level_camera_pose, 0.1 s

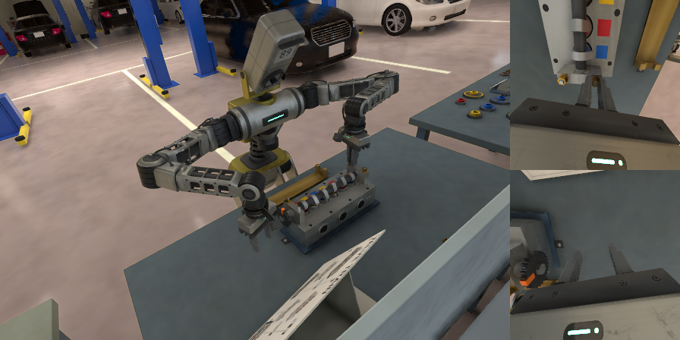R -66 638 542, 0 100 0, -66 0 -75, 50. L 277 601 846, 0 100 0, -39 0 92, 12. Base. Camera 758, -8 57 82, 99 14 0
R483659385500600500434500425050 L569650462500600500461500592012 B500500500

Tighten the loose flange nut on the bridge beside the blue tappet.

L569650462501600500507500600000
